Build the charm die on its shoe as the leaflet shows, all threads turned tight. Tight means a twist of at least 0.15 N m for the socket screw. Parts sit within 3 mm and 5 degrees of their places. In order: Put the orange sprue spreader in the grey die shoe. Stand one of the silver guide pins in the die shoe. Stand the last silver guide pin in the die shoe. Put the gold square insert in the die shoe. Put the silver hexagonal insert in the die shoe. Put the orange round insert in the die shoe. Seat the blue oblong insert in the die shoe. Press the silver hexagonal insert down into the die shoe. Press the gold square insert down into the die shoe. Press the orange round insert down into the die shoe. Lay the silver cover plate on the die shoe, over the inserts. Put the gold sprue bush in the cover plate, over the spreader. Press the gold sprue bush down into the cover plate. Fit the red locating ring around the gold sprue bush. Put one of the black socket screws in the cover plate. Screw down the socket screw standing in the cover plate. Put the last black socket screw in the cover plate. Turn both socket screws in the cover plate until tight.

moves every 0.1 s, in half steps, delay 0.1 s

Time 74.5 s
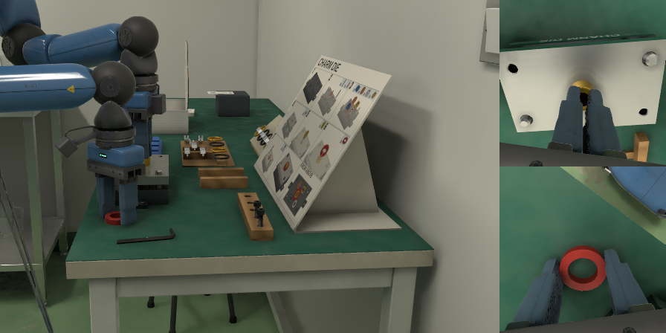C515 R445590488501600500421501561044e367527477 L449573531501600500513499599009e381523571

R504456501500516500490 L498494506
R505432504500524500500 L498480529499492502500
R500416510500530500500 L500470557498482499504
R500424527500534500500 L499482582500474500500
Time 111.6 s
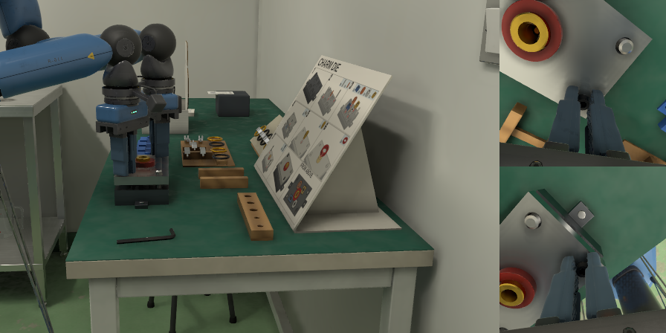C515 R444577513500600500457500409012e372527479 L455577549500600500449500586012e380524577

R499500502500526500500 L500500500500524500500
R499500502500570500500 L500500500500564500500
R499500502500600500500 L500500500500592500500
R499500502500610500500 L500500500500600500500
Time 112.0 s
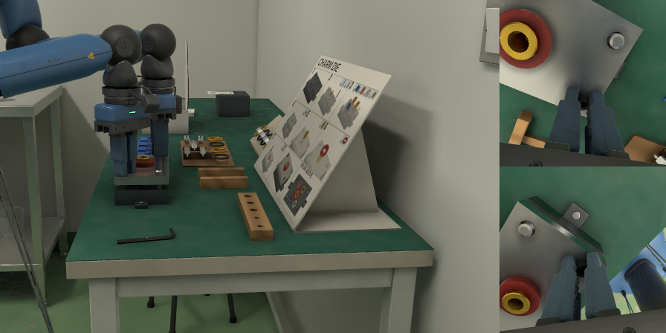C515 R444577513500600500444500417012e372527479 L455577549500600500462500592012e380524577

R499500502500612500500 L500500500502600501500
R499500502500610500500 L500500500502600501500
R502500501503610500500 L500500500500602500500
R502500501503610500500 L500500500500602500500
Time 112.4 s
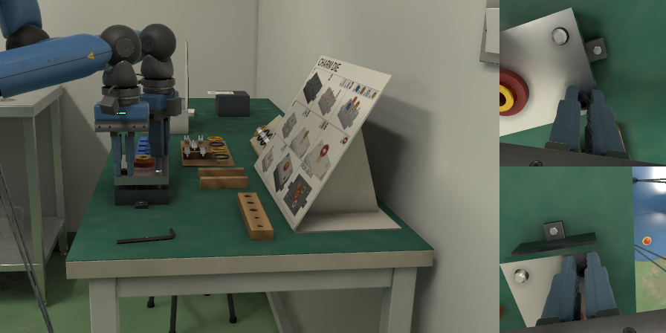C515 R443577513500600500401500484012e372527479 L455577549500600500535500594012e380524577

R502500501500612500500 L500500500502602501500
R502500501500612500500 L500500500502600501500
R502500501501610498500 L500500500500600500500
R502500501501610498500 L500500500500600500500
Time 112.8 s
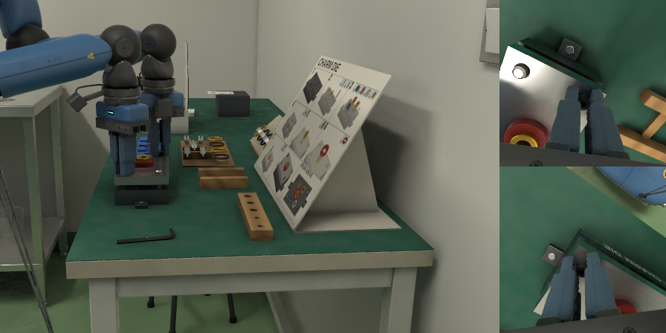C515 R443577513500600500429500571012e372527479 L455577549500600500594500534012e380524577

R502500501501612498500 L500500500500602500500
R502500501500610500500 L500500500502602501500
R503500500500610500500 L500500500502600501500
R503500500501610498500 L500500500500600500500
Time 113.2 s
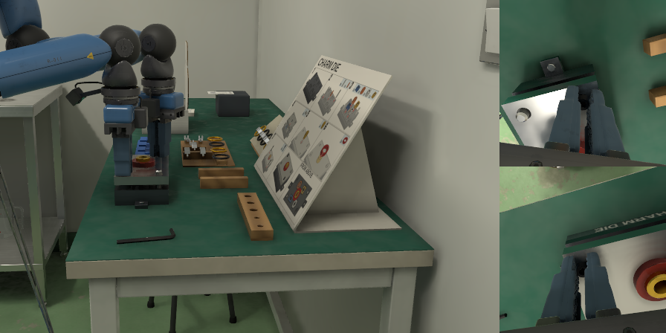C515 R443577513500600500495500600012e372527479 L455577549500600500595500468012e380524577

R503500500501610498500 L500500500500602500500
R503500500501610498500 L500500500502602501500
R503500500501586498500 L500500500502600501500
R501500498501542498500 L500500500500600500500
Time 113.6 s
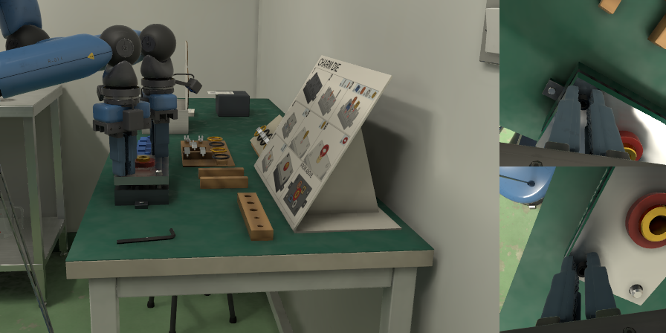C515 R443577513500600500578500563012e372527479 L455577549500600500537500407012e380524577

L500500500500578500500
L500500500500538500500
hold
hold
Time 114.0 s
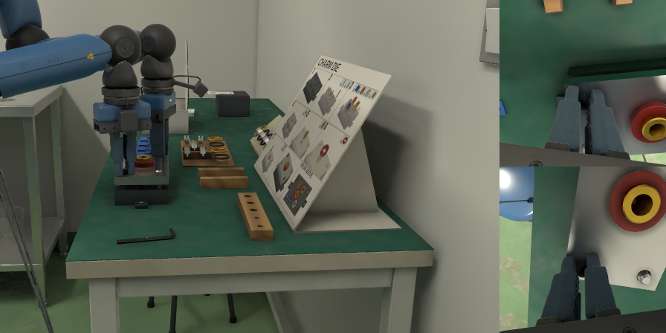C515 R443577513500600500588500548012e371527479 L455577549500600500484500401012e380524577

R501500498500498500510 L500500500500500500510
R501500498500498500507 L500500500500500500507
hold
hold
hold
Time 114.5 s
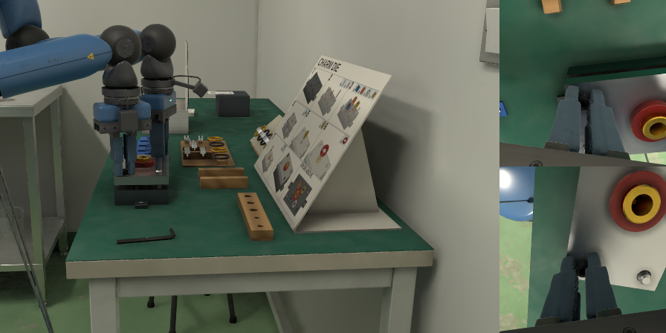C515 R443577513500600500588500548018e372527479 L455577549500600500483500402018e380524577

hold
R500500500500492500500 L500500500500492500500
R500500500500454500500 L500498500500456500500
R500498500498412499500 L500498500500420500500
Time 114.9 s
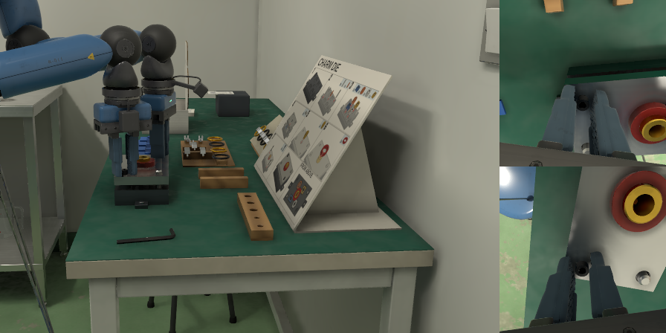C515 R444577513500600500586500550019e372527479 L455577549500600500485500401019e380524577

R500498500498394499500 L500500500500404500500
R500500500500392500500 L500500500500400500500
R500500500500390500500 L500498500498398499500
R500500500500390500500 L500498500498398499500
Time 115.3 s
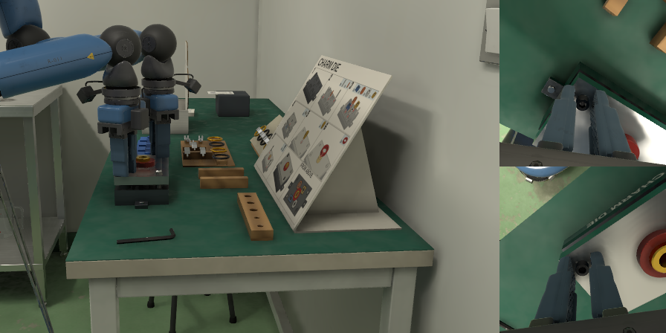C515 R444577513501600500520500598019e372527479 L455577549500600500558500419019e380524577

R497498500500390500500 L500500500500400500500
R500498500498390499500 L498500499500400500500
R500500500498390499500 L498500499500398500500
R500500500499390502500 L500500500500398500500
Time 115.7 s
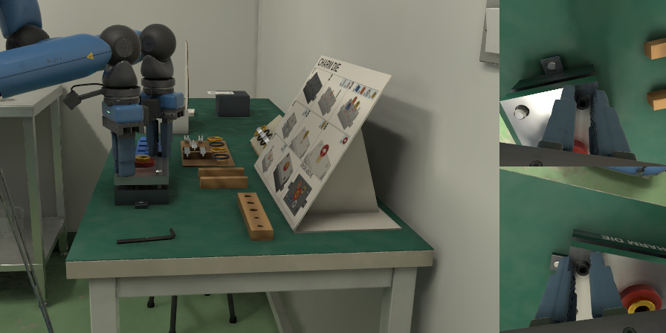C515 R444577513501600500441500581019e371527479 L455577549500600500598500482019e380524577

R500500500499390502500 L500498500500400500500
R500498500500390500500 L500498500498398499500
R500498500500390500500 L500500500498398499500
R500500500498390499500 L499500502500400500500
